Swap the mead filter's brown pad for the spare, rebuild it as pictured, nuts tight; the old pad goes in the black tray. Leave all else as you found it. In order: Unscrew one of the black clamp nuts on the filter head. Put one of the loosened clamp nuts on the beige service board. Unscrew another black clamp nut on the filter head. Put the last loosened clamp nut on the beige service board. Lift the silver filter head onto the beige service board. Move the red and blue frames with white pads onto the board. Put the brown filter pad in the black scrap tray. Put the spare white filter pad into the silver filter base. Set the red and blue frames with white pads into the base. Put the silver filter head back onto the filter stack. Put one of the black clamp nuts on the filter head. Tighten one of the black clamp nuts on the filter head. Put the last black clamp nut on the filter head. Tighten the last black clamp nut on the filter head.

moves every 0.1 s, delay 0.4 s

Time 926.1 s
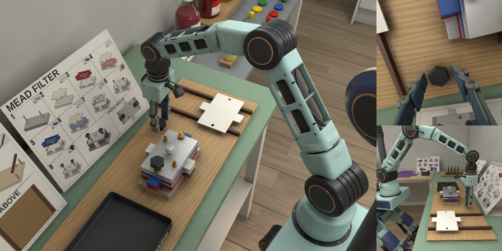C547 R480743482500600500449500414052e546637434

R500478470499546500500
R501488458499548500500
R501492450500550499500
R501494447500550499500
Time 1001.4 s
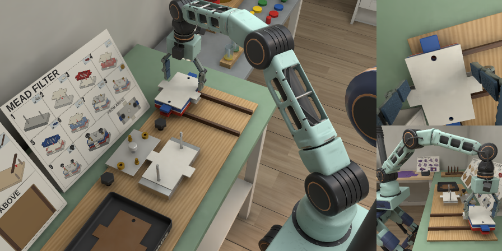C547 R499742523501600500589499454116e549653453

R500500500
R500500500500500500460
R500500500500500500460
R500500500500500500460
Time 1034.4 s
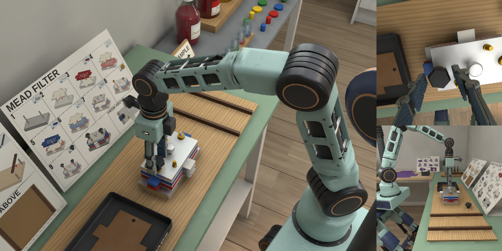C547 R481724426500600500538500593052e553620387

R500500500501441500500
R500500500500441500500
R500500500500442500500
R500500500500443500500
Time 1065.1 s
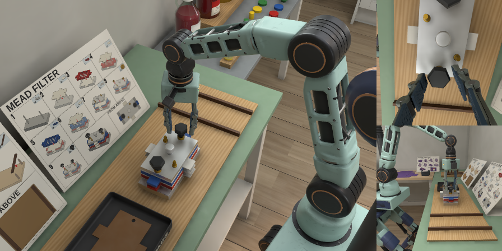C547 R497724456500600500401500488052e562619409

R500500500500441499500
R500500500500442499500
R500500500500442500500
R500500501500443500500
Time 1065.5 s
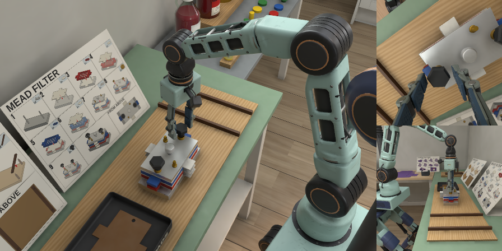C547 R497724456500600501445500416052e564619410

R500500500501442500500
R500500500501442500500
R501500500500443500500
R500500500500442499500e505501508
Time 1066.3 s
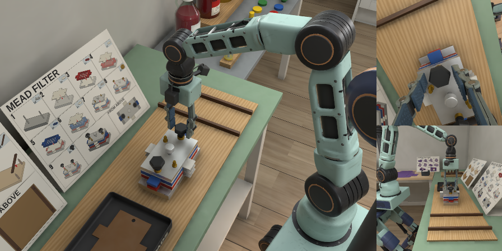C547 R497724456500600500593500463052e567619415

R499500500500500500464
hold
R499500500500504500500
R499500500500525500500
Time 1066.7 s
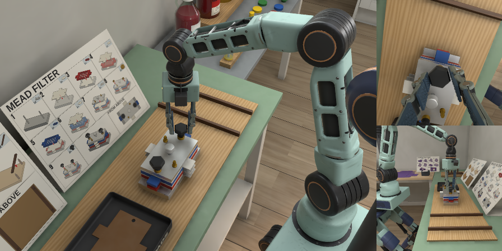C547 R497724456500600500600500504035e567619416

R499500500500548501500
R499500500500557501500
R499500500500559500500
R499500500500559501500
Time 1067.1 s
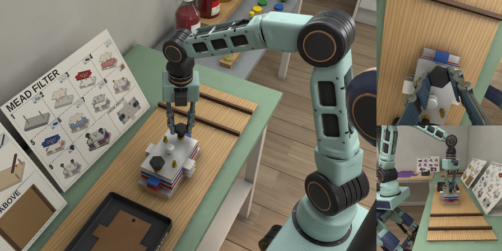C547 R497724456500600500600500497035e567619415

R499500500500559501500
R499500500500559501500
R499500500500559501500
R499500500500558501500
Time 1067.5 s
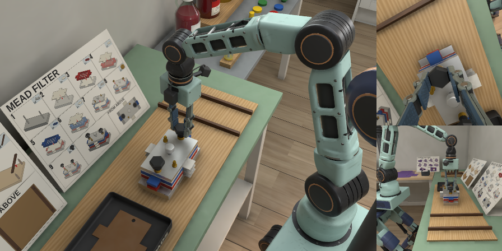C547 R497724456501600500562500422035e565619413

R499500500500557501500
R499500500500558501500
R499500500500559501500
R499500500500560501500
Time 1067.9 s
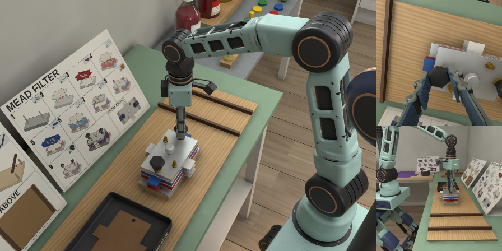C547 R497724456501600500478500403035e564619411

R499500500500559501500
R499500500501558501500
R499500500501558501500
R499500500500559501500
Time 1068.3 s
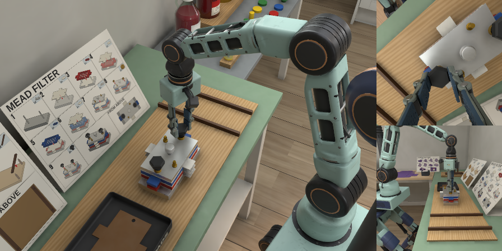C547 R497724456501600500410501456035e562619409

R499500500500558501500
R499500500501559501500
R499500500500558501500
R499500500500559501500
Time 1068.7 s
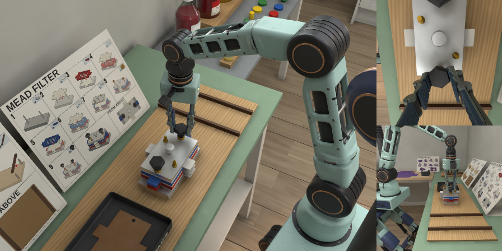C547 R497725456500600500410500543035e561619407

R499500500500555501500
R499500500500540500500
R499500500500524500500
R499500500500515501500
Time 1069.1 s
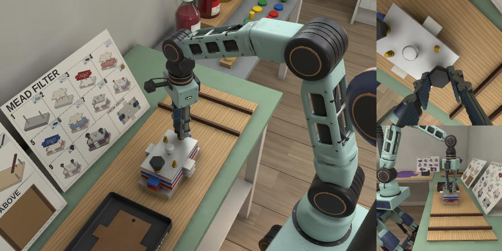C547 R497725456500600500477500597035e560619405

R499500500500513500500
R499500500500513500500
R499500500500514500500
R499500500500514500500
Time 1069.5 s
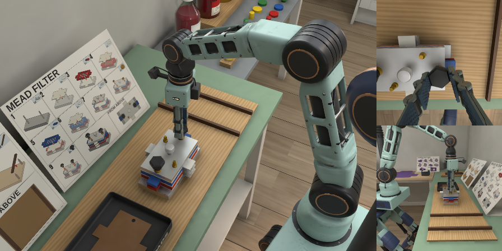C547 R497725456500600500530500595035e559619404

R499501499500513500500e495501493
R499500499500510500517e492501489
hold
hold
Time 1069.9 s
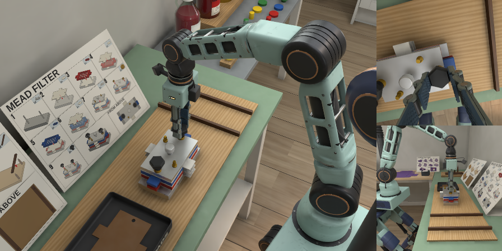C547 R497725456500600500549500587035e558619404

R501501501500500500500
hold
hold
hold
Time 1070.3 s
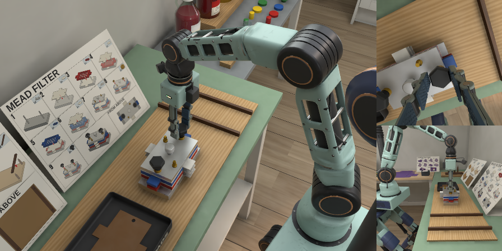C547 R497724456500600500559500581051e556619401

hold
R500500500500476500500
R500500500501451500500
R500499501501444500500
R500499500500444500500
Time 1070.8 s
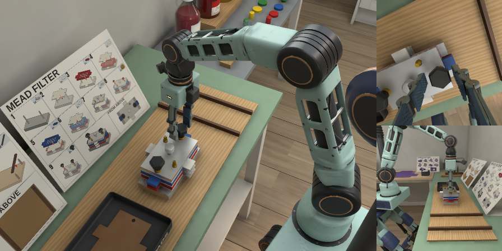C547 R497725456500600500559500581052e556619401

R500500500500443500500
R500500500500442500500
R500500500500443500500
R501500500500442500500
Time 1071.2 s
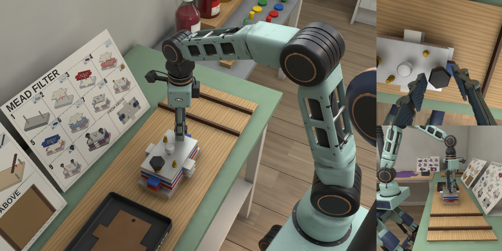C547 R497725456500600501484499599052e558619403

R501500500500443500500
R500500500501443500500
R499500500501443500500
R500500500500443499500
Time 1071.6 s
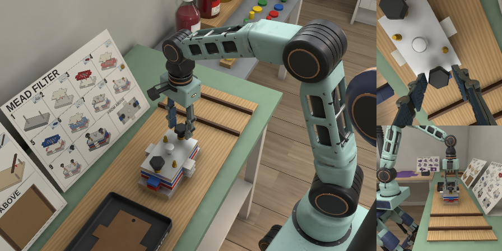C547 R497725456500600500414500550052e560619405

R500500500500444499500
R500500500500443500500
R500500500500443500500
R500500500500443500500
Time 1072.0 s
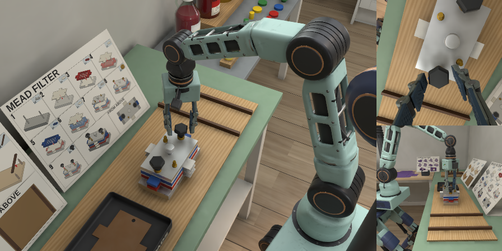C547 R497725456500600501406500465052e561619407

R500500500501443500500
R501500501501444500500
R501500501500443500500
R500500500500442499500
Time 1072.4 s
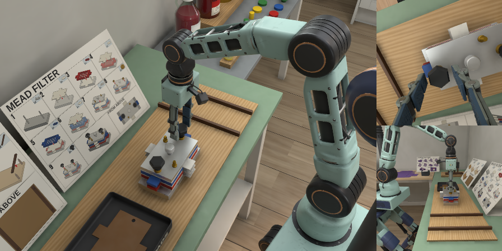C547 R497725456500600500467500406052e562619408

R500500500501443500500
R500500500501442500500
R500500500500442500500
R500500500500447499460
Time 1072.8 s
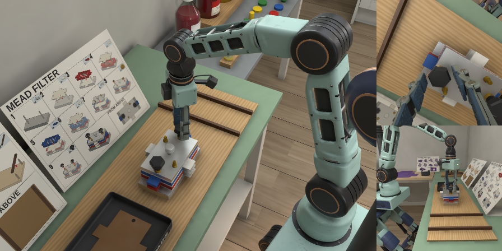C547 R497725456500600500550500413052e564619410

R500500500501468500460
R500500500500490500460
R500500500500499500460
hold
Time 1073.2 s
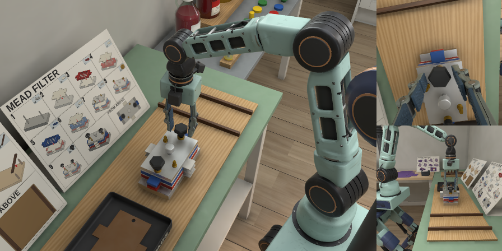C547 R497725456500600500598500482050e565619412

R500500500500500500500
R500500500500504500500
R500500500500525500500
R500500500500547500500
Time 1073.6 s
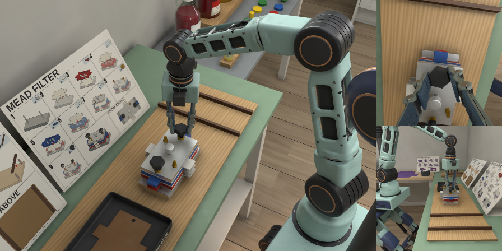C547 R497725456500600501600500491035e565619412

R500500500500555500500
R500500500499557501500
R500500500499558501500
R499500500499559501500
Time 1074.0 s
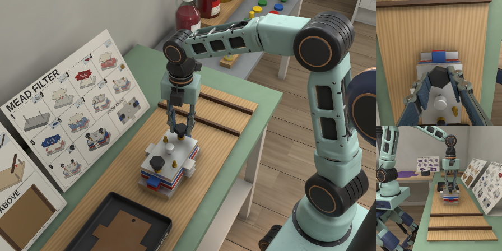C547 R497725456500600501589500455035e565619411

R499500500499558501500
R499500500500557501500
R499500500500557501500
R499500501500557501500
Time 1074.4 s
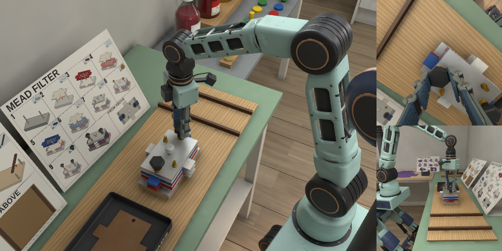C547 R497725456501600501522501403035e563619409

R499500501500557502500
R499501501500559502500
R499501501500559501500
R500501501500557501500
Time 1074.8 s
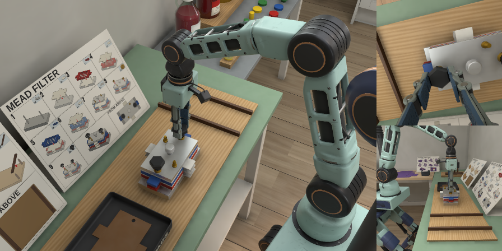C547 R497725456501600500440501420035e561619408

R500501501500557501500
R500501501500557501500
R500501501500557501500
R500501501500559501500
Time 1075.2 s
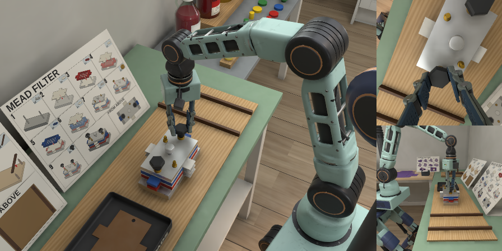C547 R497725456501600500400501498035e560619406

R500501501500558501500
R500501501500557501500
R500501500500557501500
R500501500500555501500
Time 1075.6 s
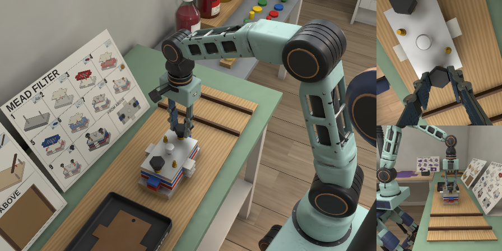C547 R497725456501600500435500576035e559619404

R500501500500541501500
R500501500501526501500
R500501500501518501500
R500501500500517501500
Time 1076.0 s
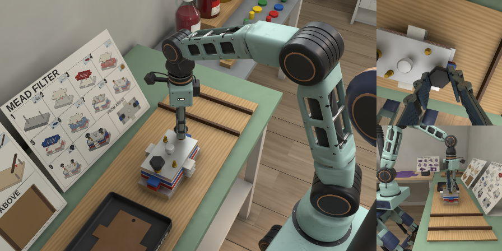C547 R497725456500600500515500599035e557619402

R500501500500517501500
R500501500500517500500e495501493
R500501500500514500517e490502487
R500501500500507501500
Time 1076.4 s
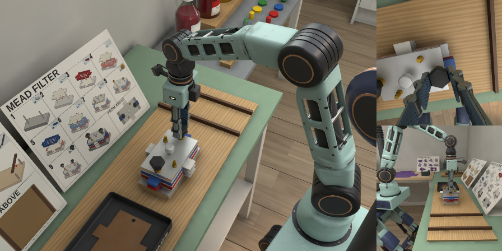C547 R497725456500600500548500588035e556619402

hold
hold
hold
hold
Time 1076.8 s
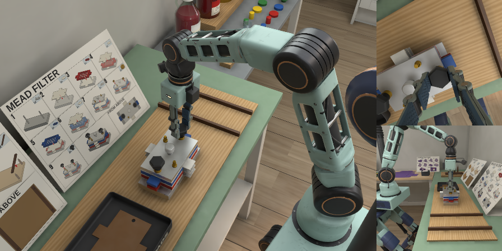C547 R497725456500600500564500577044e554620398

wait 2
R500500500501475500500
R500500500501450499500
R500500500501442499500
R500500500500442500500
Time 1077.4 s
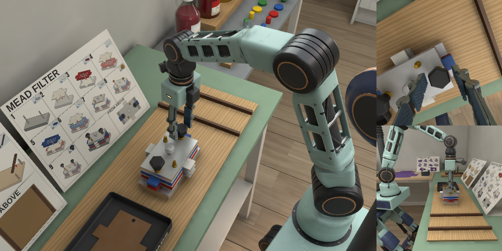C547 R497725456499600500564500577052e554620398

R501500500500441500500
R500500500500441500500
R500500500500440500500
R500499500500442500500
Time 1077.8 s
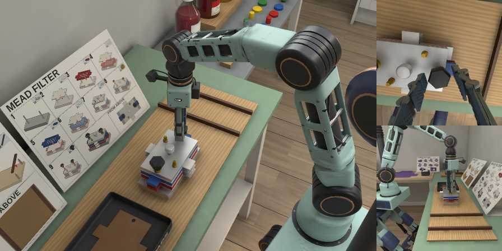C547 R497725456500600501487499599052e556619401

R500500500501442500500
R500500500501441500500
R500500500500441500500
R500500501500442499500
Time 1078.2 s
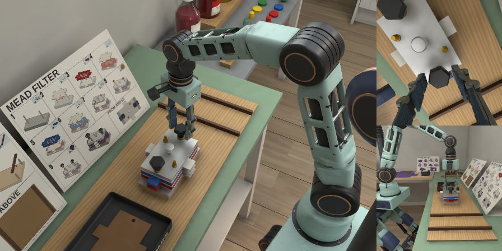C547 R497725456500600500415500552052e558619403

R500500500500442499500
R500500500500442500500
R500500500500442500500
R500500500500441500500
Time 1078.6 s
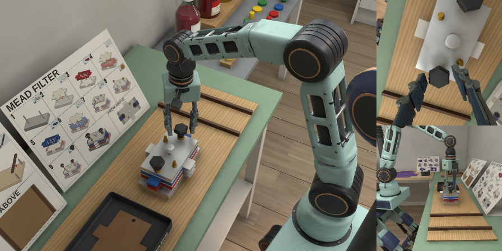C547 R497725456500600501406500465052e560619405

R500500500500442500500
R500500500501442500500
R500500500501442500500
R500500500500442500500
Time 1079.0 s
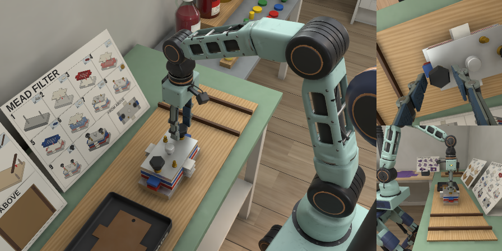C547 R497725456500600500469500405052e561619407

R500500500500441499500
R500500500501441499500
R500500500500442500500
R500500500500443500500
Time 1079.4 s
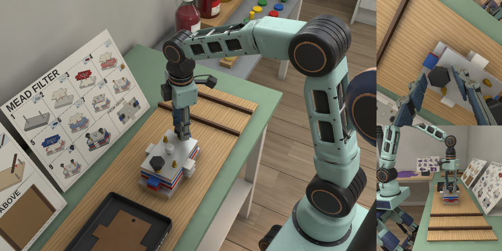C547 R497725456500600500554500416052e563619409

R500500500500441500500
R500500500500441500500
R500500501500441500500
R500500500500445499460
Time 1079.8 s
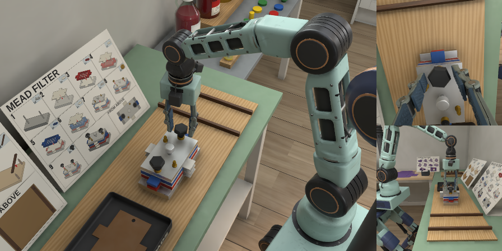C547 R497725456500600501599500490052e564619411

R500500500500466500460
R500500500500489500460
R501500500500499500460
R501500500500500500490
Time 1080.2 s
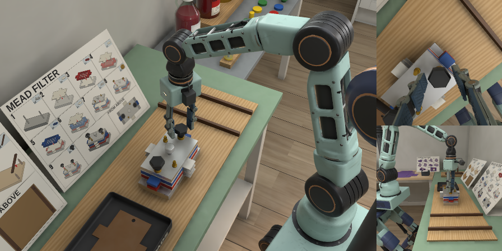C547 R497725456501600500571499570051e565619413

R501500500500500500490
R500500500500504500490
R500500500500525500500
R500500500500548500500
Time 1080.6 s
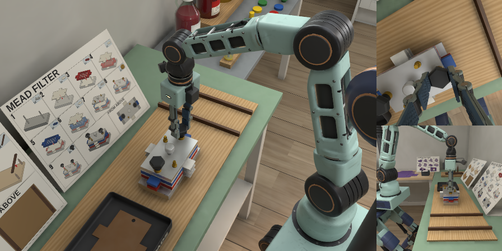C547 R497725456500600500564500577035e565619413

R500500500500557500500
R500500500500559500500
R500500500500557500500
R500500500500559500500
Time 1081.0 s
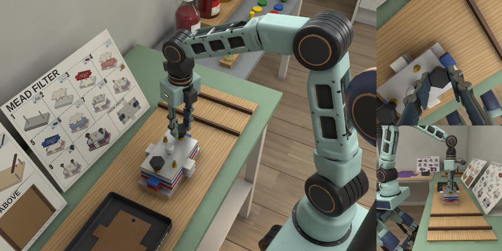C547 R497725456500600500587500549035e565619412

R500500500500559500500
R500500500500558501500
R499500500500558501500
R499500500500560500500
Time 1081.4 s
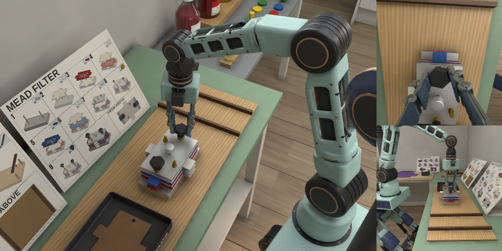C547 R497725456501600500592500462035e563619410

R499500500500559500500
R499500500500559500500e495500492
R499500500500558500500
R499500500500559500500
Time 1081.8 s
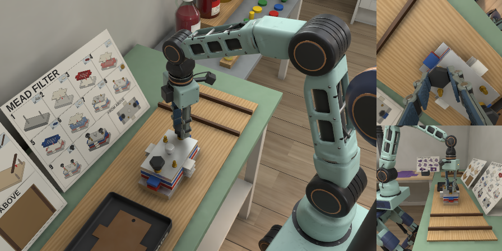C547 R497725456501600500528500404035e562619409

R499500501500560500500
R499500501500558500500
R499500501500559500500
R499500501500558500500
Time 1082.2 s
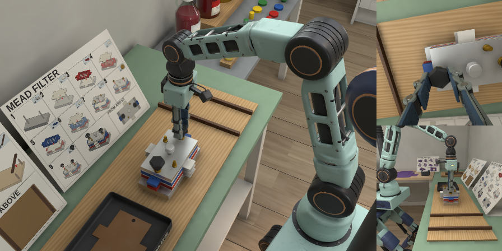C547 R497725456501600500442500419035e560619406

R499500501500558500500
R500500501500558500500
R500500501500559500500
R500500501500559500500
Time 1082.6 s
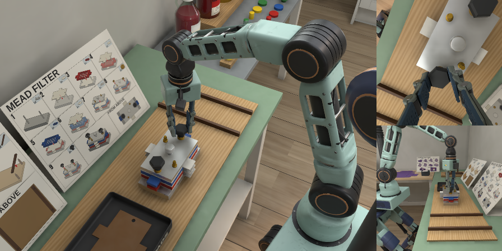C547 R497725456501600500400501495035e558619404

R500500501500559500500
R500501501500558500500
R500501501500559500500
R500501500500557500500
